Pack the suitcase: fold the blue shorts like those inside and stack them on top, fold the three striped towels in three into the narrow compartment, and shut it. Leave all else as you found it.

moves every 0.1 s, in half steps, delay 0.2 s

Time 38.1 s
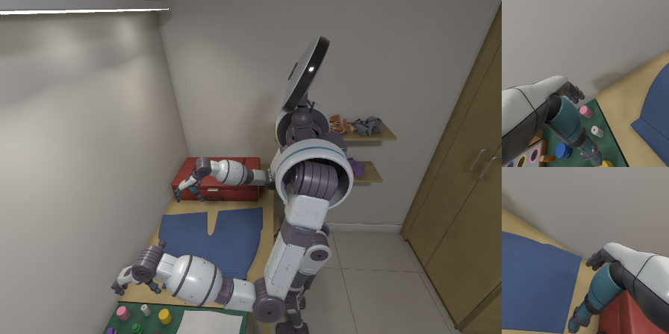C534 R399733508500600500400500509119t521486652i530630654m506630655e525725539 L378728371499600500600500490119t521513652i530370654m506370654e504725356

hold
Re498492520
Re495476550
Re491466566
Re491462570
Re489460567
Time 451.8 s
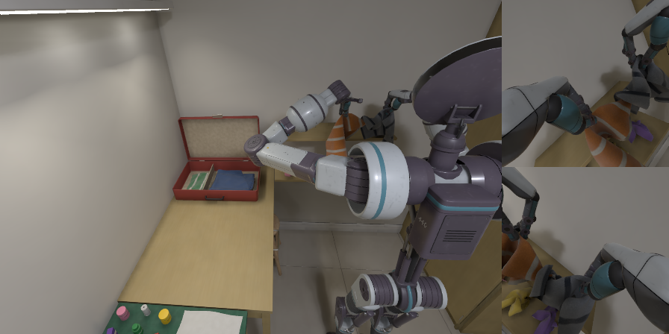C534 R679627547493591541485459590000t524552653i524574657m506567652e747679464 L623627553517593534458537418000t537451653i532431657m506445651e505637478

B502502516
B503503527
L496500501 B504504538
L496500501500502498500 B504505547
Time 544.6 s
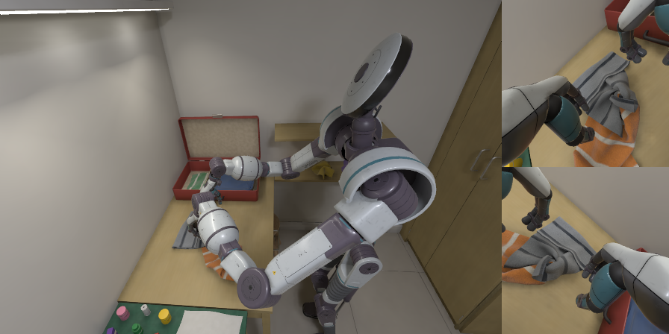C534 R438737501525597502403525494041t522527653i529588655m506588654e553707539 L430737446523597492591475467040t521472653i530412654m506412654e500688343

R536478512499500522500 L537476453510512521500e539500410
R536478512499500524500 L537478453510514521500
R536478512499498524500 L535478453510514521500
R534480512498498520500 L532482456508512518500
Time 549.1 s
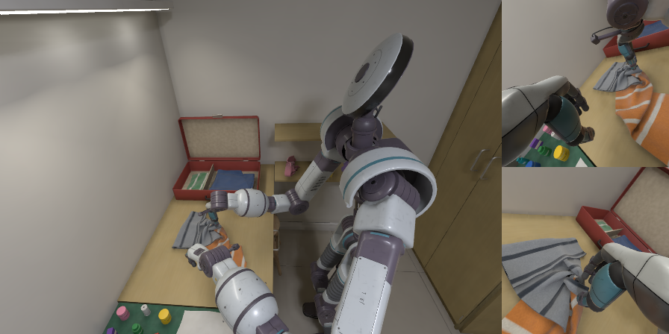C534 R439744471502600496458505591031t521532653i529584654m506584654e553726486 L437723390487598511575518436040t521472653i530412654m506412654e535666278

hold
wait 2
L500500502
L499500504
hold
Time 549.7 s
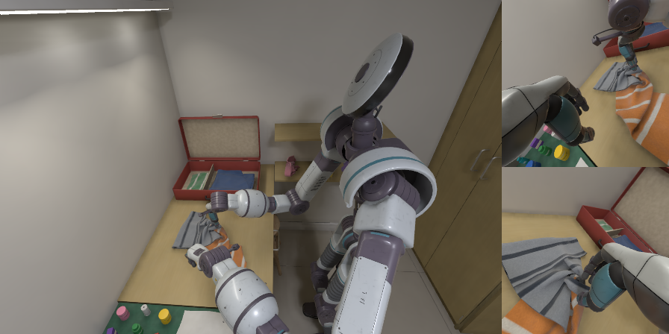C534 R439744471502600496458505591031t521532653i529584654m506584654e553726485 L437722390487598511575518436040t521472653i530412654m506412654e535666278

hold
hold
R500510500
R500520500
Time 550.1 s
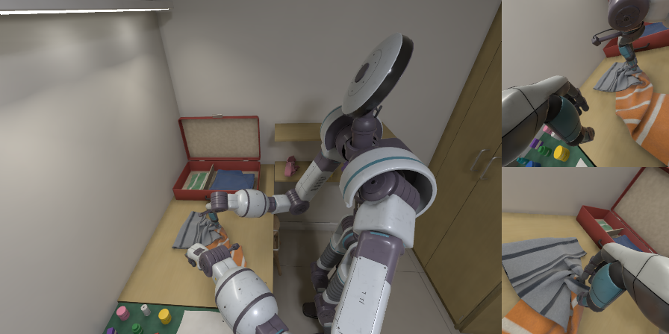C534 R439744471502600496458505591031t521532653i529584654m506584654e553726486 L437722390487598511575518436040t521472653i530412654m506412654e535666278

R500522500
R500516500
R500514500
R500512500
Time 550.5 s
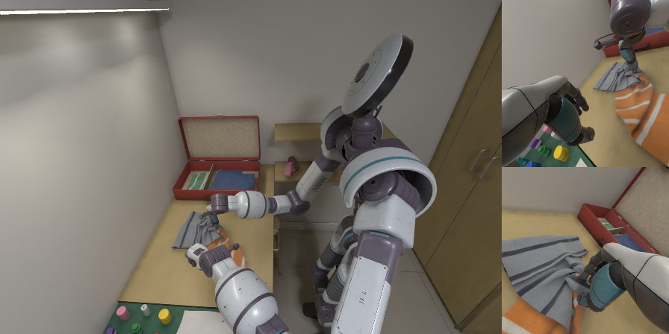C534 R439748471502600496458505591031t521532653i529584654m506584654e554727485 L437722390486598511575518436040t521472653i530412654m506412654e535666278

hold
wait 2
Rt500503500i500498500m500497500
Rt500504500i500496500m500495500
R500502502
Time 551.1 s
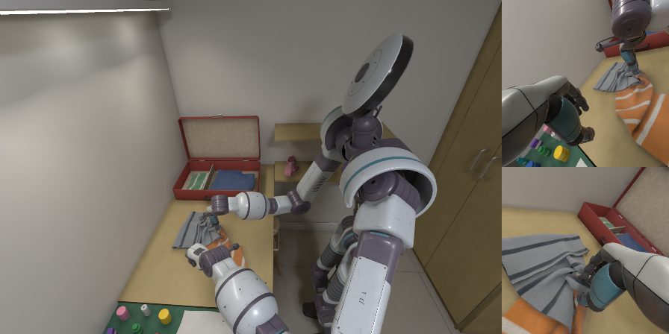C534 R439750471502600496458505591030t521533653i529584654m506583654e554727485 L437722390486598511575518436040t521472653i530412654m506412654e535666278

Rt500503500i500496500m500495500
Rt500503500i500496500m500495500
Ri500496500m500495500
Rt500503500i500495500m500495500
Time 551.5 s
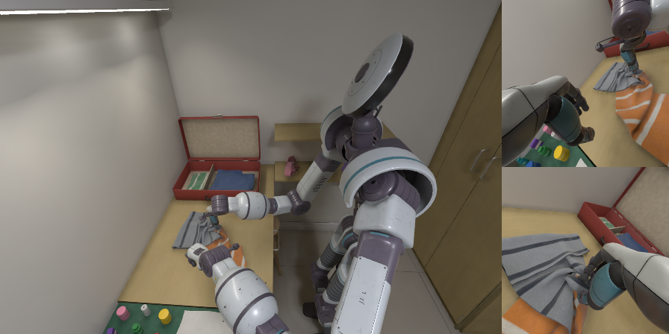C534 R439750471502600496458505591022t522537653i529580654m506577654e555727485 L437722390487598511575518436040t521472653i530412654m506412654e535666278

Rt500503500i500495500m500495500
Rt500503500i500495500m500495500
Rt499503500i500495500m500495500
Rt499503500i500494500m500495500
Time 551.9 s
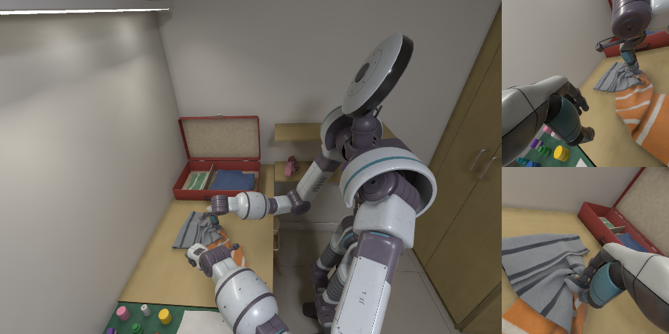C534 R439750471502600496458505591013t522540653i529575655m506571654e555727485 L437722390487598511575518436040t521472653i530412654m506412654e535666278

Rt500504500i500494500m500495500
Ri500494500m500495500
Rt500504500i500493499m500495500
Rt500504500i500493499m500496500
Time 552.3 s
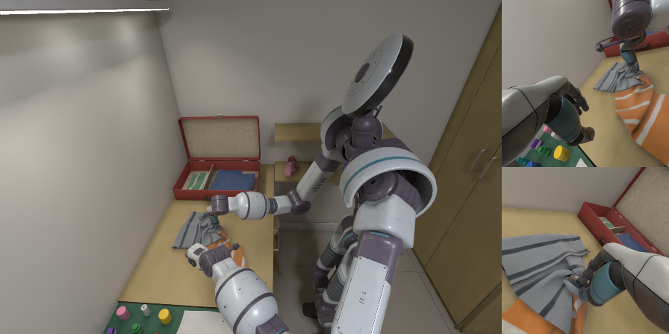C534 R439750471502600496458505591002t521544653i529568655m506564655e555727485 L437722390487598511575518436040t521472653i530412654m506412654e535666278

Rt500505500i500494499
Rt500506500
Rt500507498i500495498m500497498
Rt501517494i500487495m501494497
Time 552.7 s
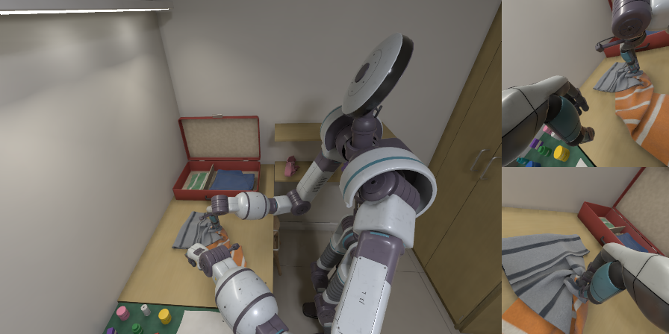C534 R439750471502600496458505591000t522545654i530564655m506562655e555727485 L437722390486598511575518436040t521472653i530412654m506412654e535666278

Rt503527489i499481492m501491495
Rt503530488i499479491m501491495
Rt503526489
R500500502
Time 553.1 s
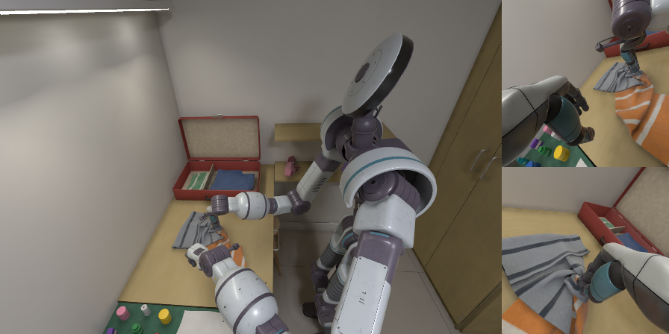C534 R439750471502600496458505591000t521549653i528561654m506560654e555727485 L437722390486598511575518436040t521472653i530412654m506412654e535666278

hold
hold
R500502502
hold
hold
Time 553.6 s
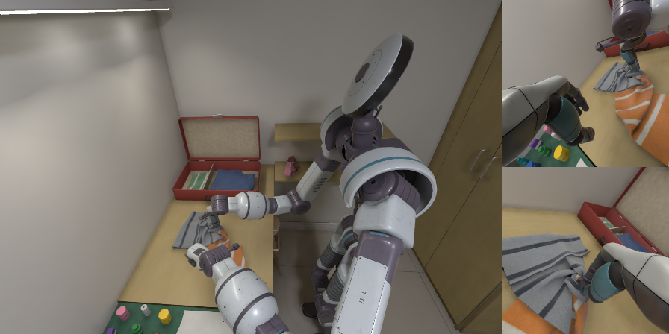C534 R439750471502600496458505591000t520549653i526562654m506559654e554727485 L437722390486598511575518436040t521472653i530412654m506412654e535666278

R498500502
R497500503
hold
hold
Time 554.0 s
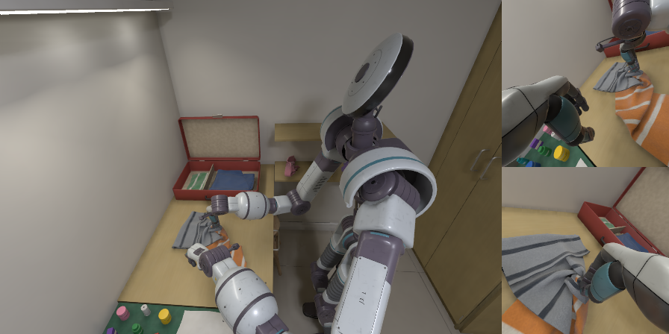C534 R439750472502600496458505591000t520549653i526562654m506559654e554727486 L437722390486598511575518436040t521472653i530412654m506412654e535666278

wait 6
R504496501502496502500
R510492502503492503500e510502521
R515488505503488503500
R519484506505484503500
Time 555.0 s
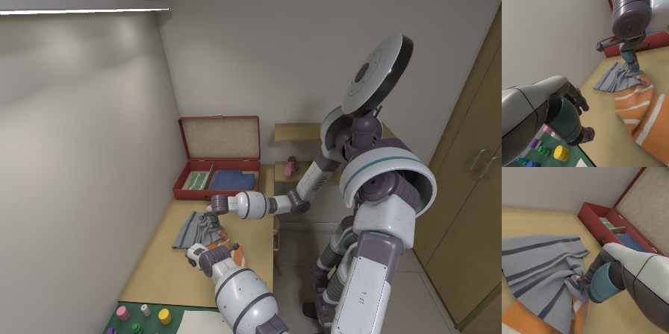C534 R439749472501600497456503590000t520549653i526562654m506559654e556727488 L437722390487598511575518436040t521472653i530412654m506412654e535666278

R523482507507482504500
R524482512507480504500
R526488514507476504500
R527494516507474504500
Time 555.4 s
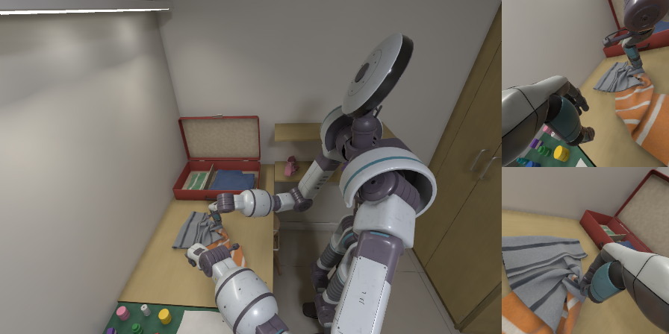C534 R444746474498600502446498584000t520550653i526562654m506559654e561729495 L437722390487598511575518436040t521472653i530412654m506412654e535666278

R526498520503472503500
R524502522500472502500
R521506523500474500500e538494560
R521508523500476500500e536492559
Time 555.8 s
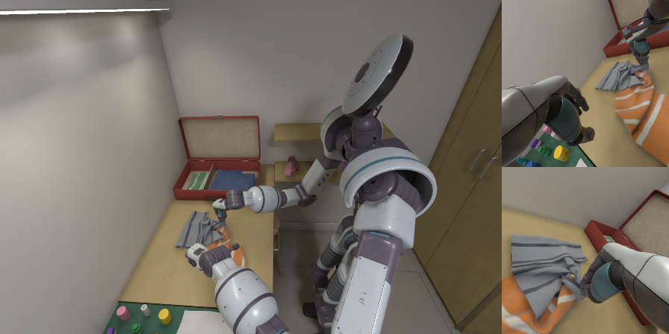C534 R449745477495600505432493573000t520550653i526562654m506559654e568729504 L437722390487598511575518436040t521472653i530412654m506412654e535666278

R519508525498476500500e538490558
R519510527498474500500
R514506528500472500500
R514510530498472500500
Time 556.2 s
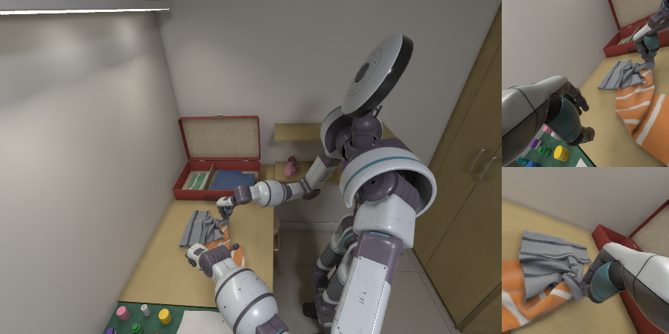C534 R454746483494600504418493556000t520550653i526562654m506559654e578727520 L437722390487598511575518436040t521472653i530412654m506412654e535666278

R509510533498472500500
R505510532498470500500
R505510532498470500500
R505510534500470500500
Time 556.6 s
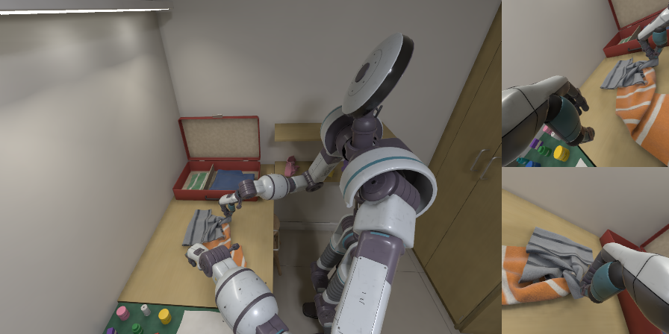C534 R456748489494600503407493537000t520550653i526562654m506559654e584722533 L437722390486598511575518436040t521472653i530412654m506412654e535666278

R504510530500472502500
R503508525498478502500
R502508519498484500500
R501504515498488500500
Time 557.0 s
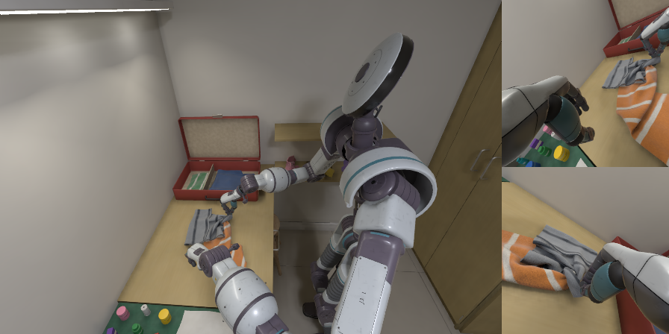C534 R457750495493600502402492518000t520550653i526562654m506559654e588716542 L437722390486598511575518436040t521472653i530412654m506412654e535666278

hold
R499502504
R500502502500500500500
hold
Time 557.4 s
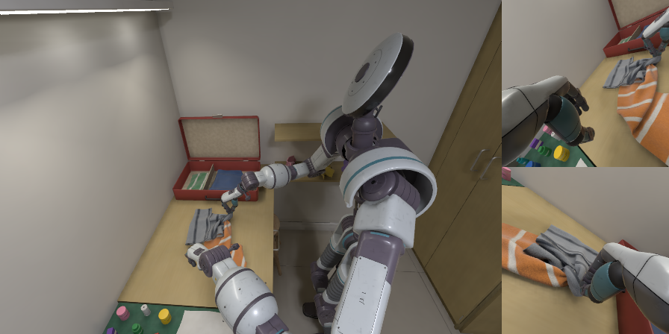C534 R457751498493600500401493509000t520550653i526562654m506559654e590713548 L437722390486598511575518436040t521472653i530412654m506412654e535666278

L500500502t500499500m500501500
L501502515500498498500t500496500i500503500m500503500
L504504530501496494500m500503500
R498500500 L506508546504494493500t500501500i500500501m500499500
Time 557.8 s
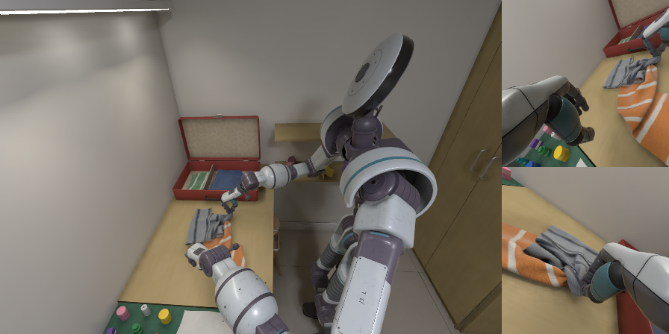C534 R457751498493600501401493509000t520550653i526562654m506559654e590713548 L437722392487598512576517437038t521471653i530413654m506413654e535667279

L507510559504492491500t500496499i500501500m500501500
L507514567505490489500t500499500i500500501e468536544
Re498494508 L509514572505488489500i500502500m500501500e466536550
L508514574505488489500t500495499i500505499m500502499
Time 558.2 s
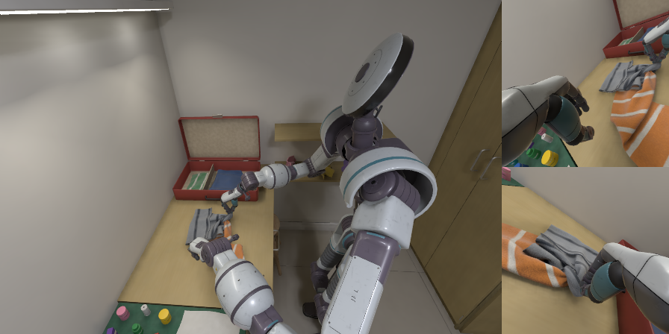C534 R457751498493600501401493509000t520550653i526562654m506559654e589713548 L439725404494599514580514442033t522468653i530414655m506415654e529674286

L508512574505490489500t500501500i500501499m500501500
L510518574505490487500
L510518574505490489500t500503501i500498501
L508516574505490489500
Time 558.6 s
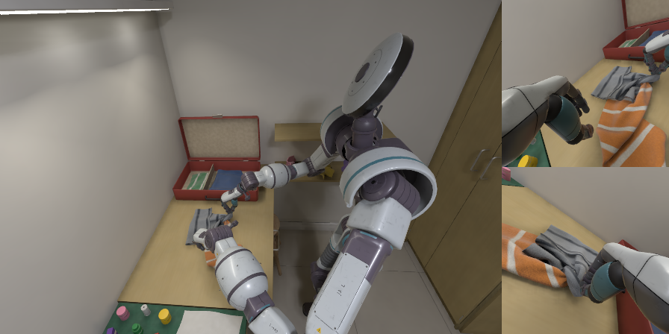C534 R457751498493600501401493509000t520550653i526562654m506559654e589712549 L442728420502598518586507449031t522467653i530416654m506416654e523683299

L509518572505488489500
L511518572504490491500
L512518574505492495500e485530556
L512516574504494501500
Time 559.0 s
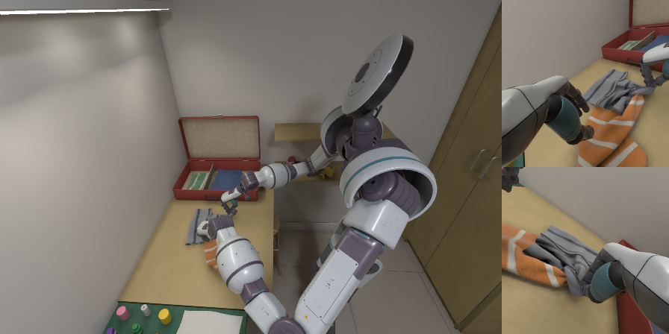C534 R457751498493600501401493509000t520550653i526562654m506559654e589712549 L444732436509597522590501456032t521469653i530415655m506416654e519691312

L512514572503494503500
L514516573505494503500
L512516572505494505500
L513524569507494506500
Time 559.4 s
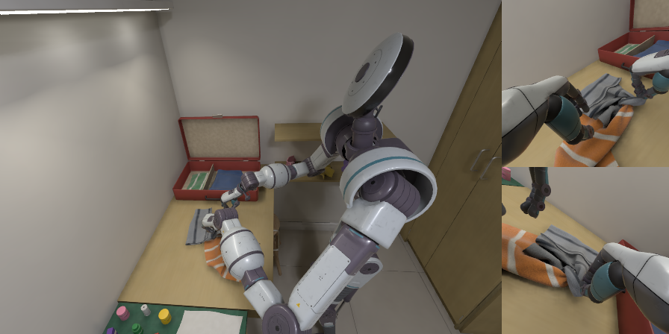C534 R457751498493600501401493509000t520550653i526562654m506559654e589712549 L446735451508597525592503460032t522469653i530415655m506416654e517696322

L511534562507494506500
L506546536505494503500e516528530
L503552513
L500544498
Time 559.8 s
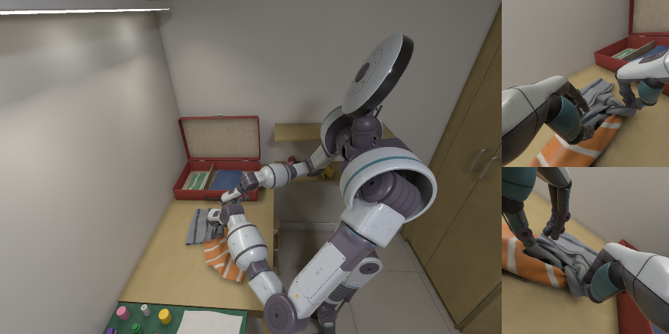C534 R457751498493600501401493509000t520550653i526562654m506559654e589712549 L448741465504596529593507464032t522469653i530415655m506416654e519704334

L500532498
L500526498
L500524500
L500520500
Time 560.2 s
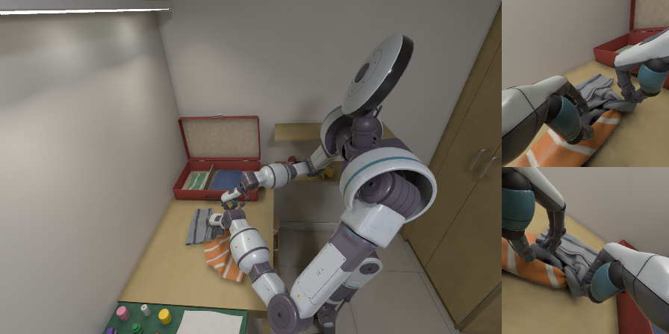C534 R457751498493600501401493509000t520550653i526562654m506559654e589712549 L449751465503595530593508465032t522469653i530415655m506416654e522708336

L500516500
L500512500
L500508500
hold
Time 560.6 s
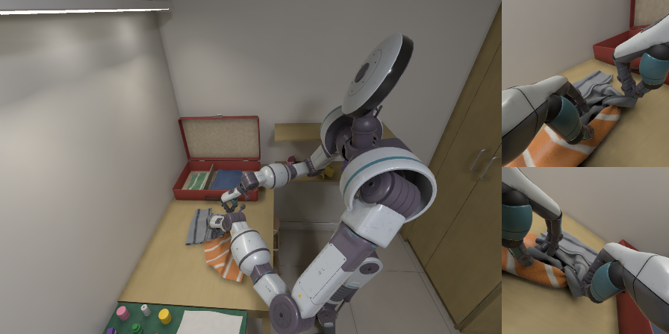C534 R457751498493600501401493509000t520550653i526562654m506559654e589712549 L449754465503595530593508465032t522469653i530415655m506416654e524709336

hold
hold
hold
L500494500t500497500i500503500m500501500
L500488500t500494500i500506500m500505500
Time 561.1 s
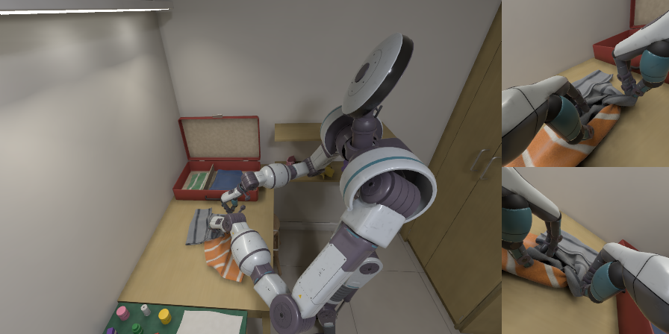C534 R457751498493600501401493509000t520550653i526562654m506559654e589712549 L449755465503595530593508465032t522469653i530415655m506416654e524709336

L500486500
L498490500500498502500t500498499i500503499m500501500
L492494500496494507500t500493498i500506498m500502499
L487498501493490513500t499500500i500500499m500501500
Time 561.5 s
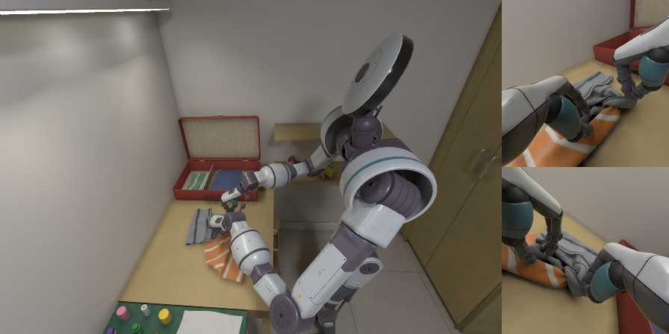C534 R457751498493600501401493509000t520550653i526562654m506559654e589712549 L448752465502595530594508466022t522463653i530421655m506420654e523709336

L491498502494492509500i500499501
L498500502497496503500t500503501
L498508500e498498500
L500518500
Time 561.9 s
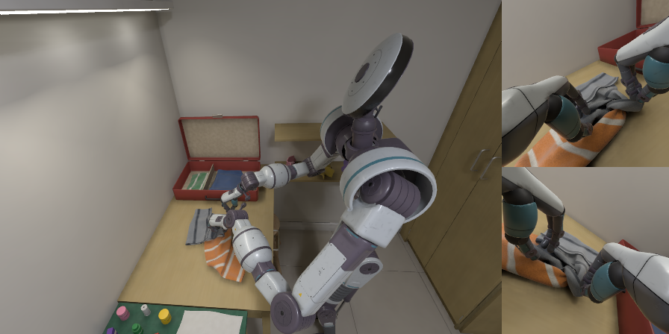C534 R457751498493600500401493509000t520550653i526562654m506559654e589712549 L446752465496596527595512470021t521462653i530422654m506421654e525710338

L500518500
L500518500
L500516500
L500514500
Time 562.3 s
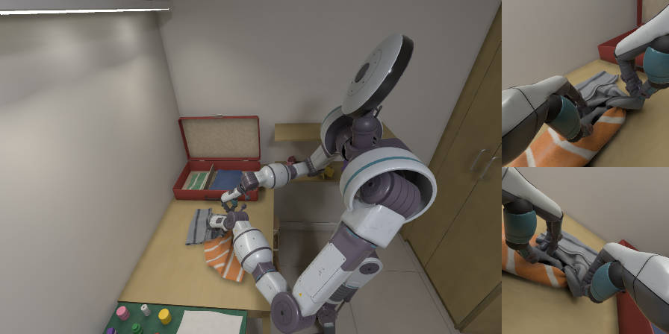C534 R457751498493600501401493509000t520550653i526562654m506559654e589712549 L446756465495596527595513470021t521463653i530421655m506421654e525711339

hold
hold
hold
L502504500497500493500t500497500i500505499m500503500
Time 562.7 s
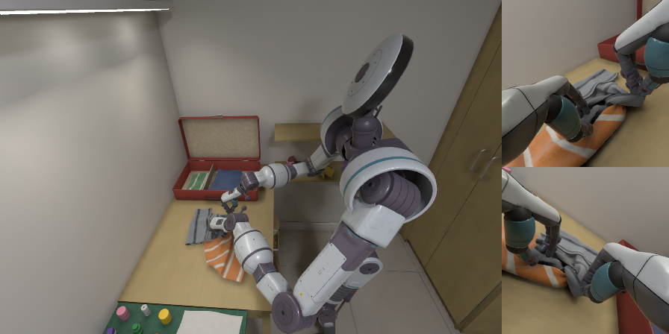C534 R457751498493600501401493509000t520550653i526562654m506559654e589712549 L446758465495596527595513470021t522463653i530421655m506421654e526711339

L502506498496500489500t500495500i500506499m500504500
L502504498498500491500i500506500m500505500
L504502499t500496500i500504500m500505500
L506500499t499496500i500504500m500505500
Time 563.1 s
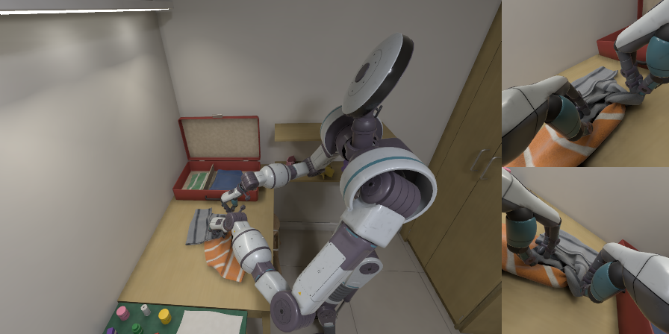C534 R457751498493600501401493509000t520550653i526562654m506559654e589712549 L447758465501597525595507470013t522459653i530426654m506424654e524710340

L507500497t499496500i500506500m500505500
L507502497t500495500m500506500
L504502499t500495500i500506500m500506499
Lt500495500i500507499m500506499
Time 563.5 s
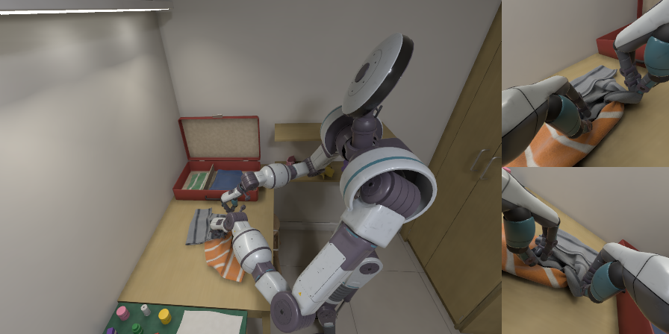C534 R457751498493600500401493509000t520550653i526562654m506559654e589712549 L448758465501597525595507470005t522455653i530431655m506429655e525711339

Lt500494500i500508499m500507499
Lt500498499
Li500504499m500507499
Lt500488497i499508497m500504498
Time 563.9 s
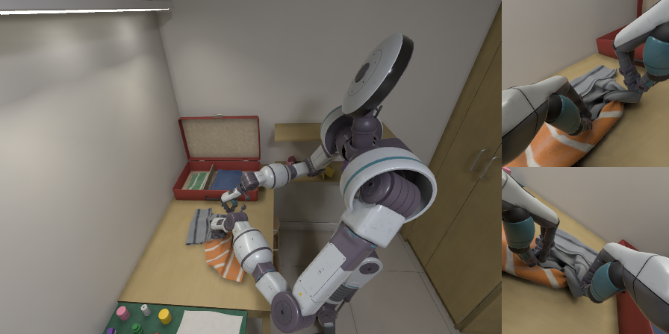C534 R457751498493600500401493509000t520550653i526562654m506559654e589712549 L448758465501597525595507470002t522455655i530434656m506433656e525711339

Lt501476493i499514495m501506496
Lt502467488i499520491m501509494
Lt503466487i499523491
Li496520491
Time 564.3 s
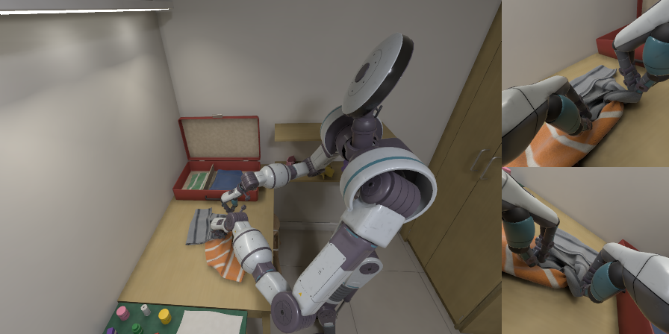C534 R457751498493600501401493509000t520550653i526562654m506559654e589712549 L449758465501597525595507470000t521454654i532436656m506434655e525711339

Lt504472488i496512494
Li498515493
Lm501510495
hold
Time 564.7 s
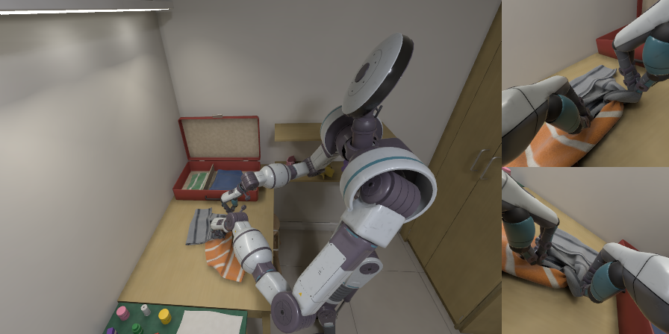C534 R457751498493600500401493509000t520550653i526562654m506559654e589712549 L449758465501597525595507470000t519450653i529442653m505434655e525711339

Lt506471488i498513494
hold
L500500500
L500494498
L501488496
L503482495
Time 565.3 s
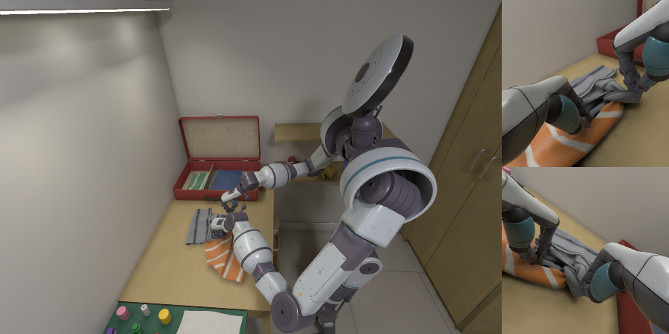C534 R457751498493600500401493509000t520550653i526562654m506559654e589712549 L449758465501597525595507470000t518450653i530443653m505434655e525711339

L504478493
L503478488e493488484
L503478486
L501480486
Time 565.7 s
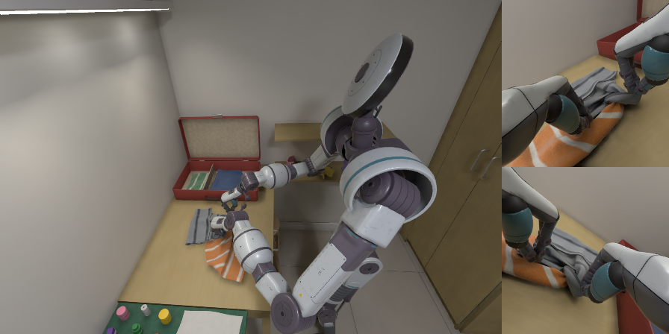C534 R457751498493600500401493509000t520550653i526562654m506559654e589712549 L449754463501597525595507470000t518450653i530443653m505434655e524709336

L501488486
L501490488
L502494492
hold
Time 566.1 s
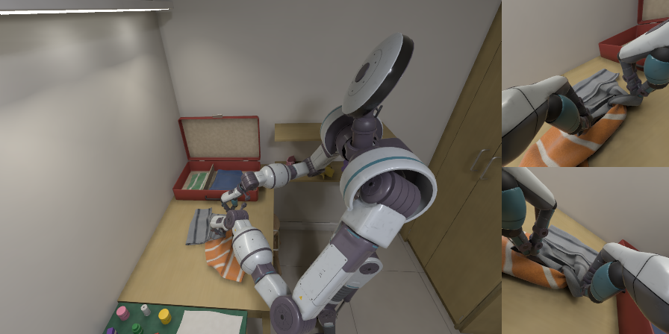C534 R457751498493600500401493509000t520550653i526562654m506559654e589712549 L450750460501597525595507470000t518450653i530443653m505434655e524708333

hold
hold
hold
R502498500 L501498496498500502500
R502494502500498500500 L501496494
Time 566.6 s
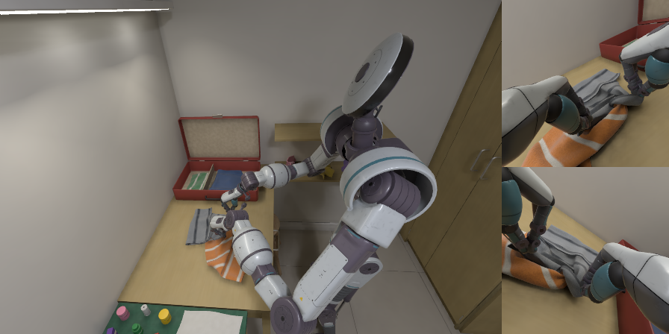C534 R457751498493600500401493509000t520550653i526562654m506559654e589712549 L450750460501597525595507470000t518450653i530443653m505434655e524708333

R502492502 L500492490496500501500
R502490502500498500500 L501490488493500503500
R501488504500496500500 L503490486491500502500
R501486504 L503490484491500502500
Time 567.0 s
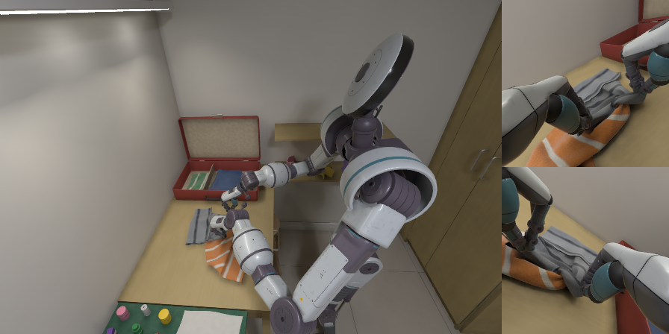C534 R457750498492600500401492508000t520550653i526562654m506559654e589711550 L450748457499598522595507470000t518450653i530443653m505434655e524707332

R501484504500496500500 L502488484491500502500
R502486502 L502488484491500502500
R502488502500498500500 L501490486493498503500
R501490504500498498500 L501492488493498503500
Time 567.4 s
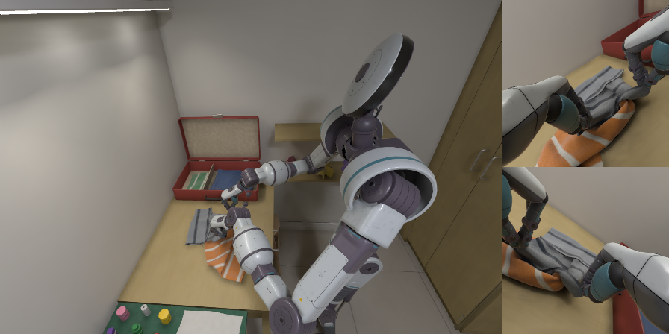C534 R458746499492600500400492506000t520550653i526562654m506559654e589709552 L450746454497599516595507470000t518450653i530443653m505434655e523706331

R501492504 L500494490
R500494502500498500500 L499494494496500501500
hold
hold
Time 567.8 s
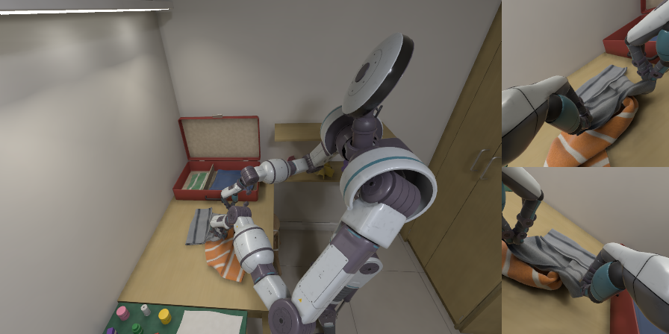C534 R458745499493600500400493504000t520550653i526562654m506559654e588708553 L450745451496599513595508470000t518450653i530443653m505434655e522705330

hold
hold
hold
hold
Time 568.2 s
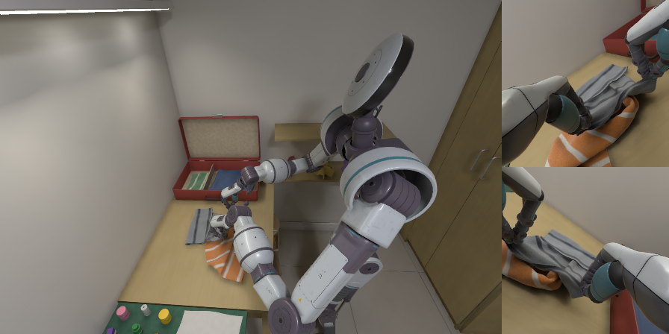C534 R458745499493600500400493504000t520550653i526562654m506559654e588708553 L450744451496599512595507470000t518450653i530443653m505434655e522705330

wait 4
L501500496
L500500492
L498500489
L498500491
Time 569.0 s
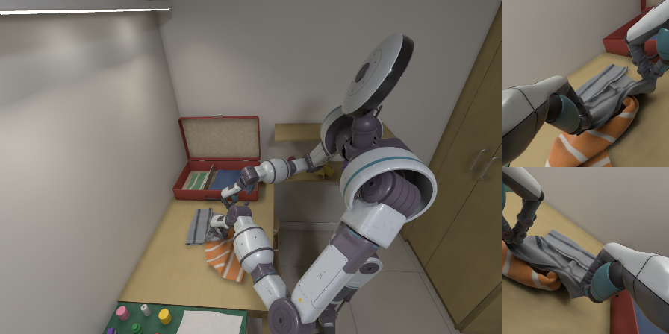C534 R458745499493600500400493504000t520550653i526562654m506559654e588708553 L451744451496599512595507470000t518450653i530443653m505434655e522705330

L500500492
L500500492
L499500494
hold
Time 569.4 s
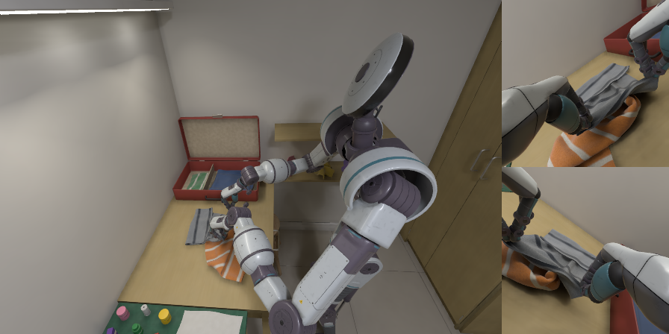C534 R458745499493600500400493504000t520550653i526562654m506559654e588708553 L450745449496599512595507470000t518450653i530443653m505434655e523704328

hold
hold
L499500496
L499500494
L499500494
